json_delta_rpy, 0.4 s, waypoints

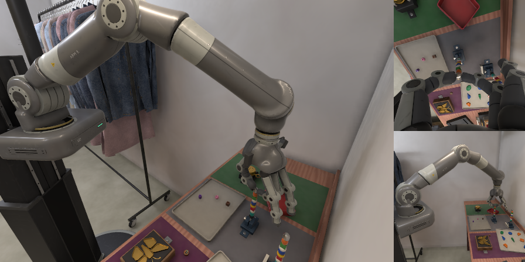R 739 -109 1036, 0 0 -100, 57 -82 0, 9, tips 0 -19 157, 30 94 176, 0 14 160, -30 94 176. Base. Camera 588 -534 1431, -6 90 -42, 100 6 0

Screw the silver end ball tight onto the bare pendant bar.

{"arm": {"position": {"x": 0.5, "y": 1.2, "z": -0.6}, "rotation": {"roll": 0.0, "pitch": -0.1, "yaw": 38.7}, "grip": 0.12, "thumb": {"thumb_x": 0.0, "thumb_y": -5.5, "thumb_z": 0.0}, "index": {"index_x": 0.0, "index_y": 2.0, "index_z": -1.0}, "middle": {"middle_x": 0.0, "middle_y": 5.3, "middle_z": 0.0}, "ring": {"ring_x": 0.0, "ring_y": 2.0, "ring_z": -1.0}}, "base": {"forward": -0.1, "left": 0.0, "turn_left": 0.0}}
